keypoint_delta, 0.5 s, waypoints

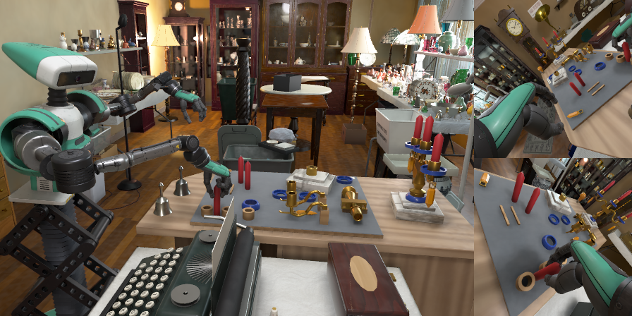R -66 508 1134, 0 100 0, 89 0 45, 16, tips 15 31 124, 23 63 126, 6 61 126, -10 41 62, -21 40 55. L -179 347 1551, 25 97 -8, -92 26 29, 41, tips 15 -19 125, 24 -74 126, 6 -75 125, -10 -40 66, -22 -39 60. Base. Camera 609, 0 32 95, 100 0 0

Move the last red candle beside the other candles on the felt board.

R500491500514501507487501493t500510497i499494498m500494497r499501495l500501496 L500500500496501501504499499t500500500r500500500l501500500 B500500500
